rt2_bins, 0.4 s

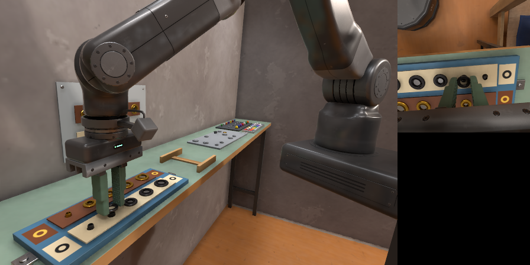R 135 612 41, 0 0 -100, -53 85 -1, 22. Base. Camera -217 654 244, 83 -51 -22, -51 -86 5

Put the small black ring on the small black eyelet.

0 129 128 123 128 128 128 255 128 128 128
